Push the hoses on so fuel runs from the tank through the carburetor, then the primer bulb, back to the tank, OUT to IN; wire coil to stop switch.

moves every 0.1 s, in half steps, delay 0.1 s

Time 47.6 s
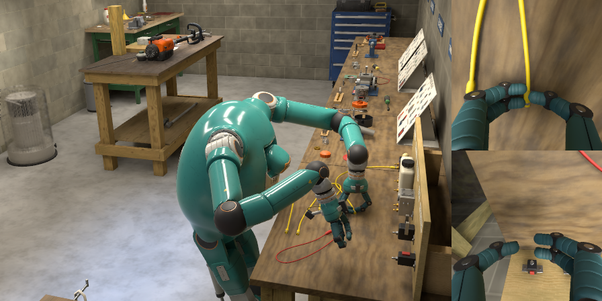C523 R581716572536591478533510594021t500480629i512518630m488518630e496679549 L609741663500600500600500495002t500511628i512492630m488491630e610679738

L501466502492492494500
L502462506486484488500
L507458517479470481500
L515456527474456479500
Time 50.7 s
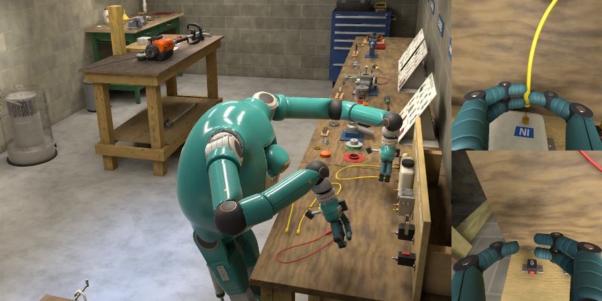C523 R581716572536591478533510594021t500480629i512518630m488518630e496679549 L644724691493600493531508595002t500511628i512492630m488491630e610673759

L510502497497500490500
L509502495496502489500
L511502496496502489500
L511504496
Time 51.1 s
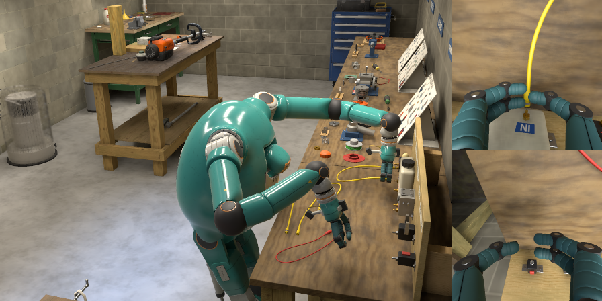C523 R581716572536591478533510594021t500480629i512518630m488518630e496679549 L645724690499600491532508594002t500511628i512492630m488491630e609673760

L510504497
L507504496
L508504498
L506502498
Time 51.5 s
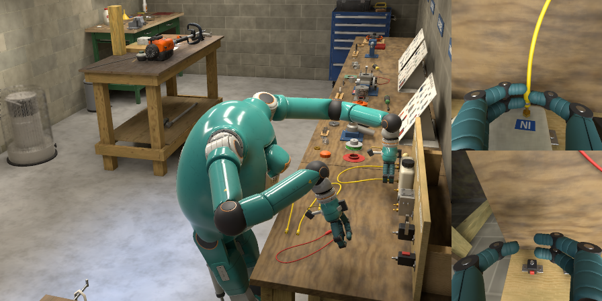C523 R581716572536591478533510594021t500480629i512518630m488518630e496679549 L648725690501600491532509594002t500511628i512492630m488491630e609673760

L506502498
L506500498
L506500498
L506500498
